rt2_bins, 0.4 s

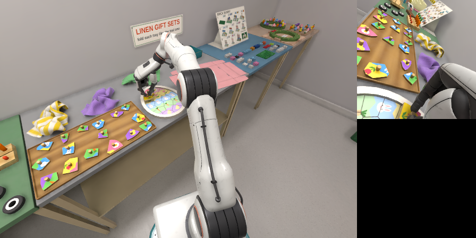R 723 87 57, 1 6 -100, 2 100 6, 0, tips 21 52 176, 23 81 178, 9 64 89, -14 61 80, -31 59 72. Base. Camera 18 132 583, 64 -21 -74, -31 -95 0

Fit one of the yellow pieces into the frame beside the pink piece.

0 128 128 127 128 128 128 255 128 128 128 128 128 128 128 128 128 128 128 128 128 128 128 128 128 128
